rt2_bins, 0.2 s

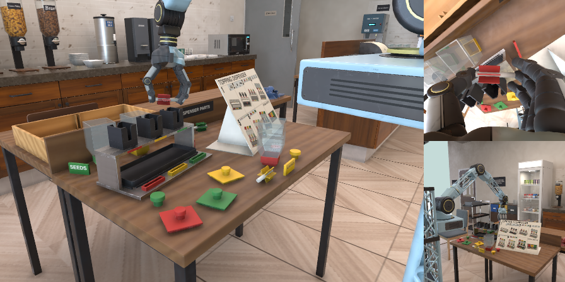R 788 175 203, -4 12 -99, -31 -94 -10, 82, tips 0 -51 176, 30 44 178, 0 54 179, -30 44 178. Base. Camera -181 686 409, 76 -56 -33, -59 -81 -1

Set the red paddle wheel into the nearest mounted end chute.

0 106 155 147 134 137 98 144 128 128 128 128 128 128 128 128 128 128 128 128 128 128 128
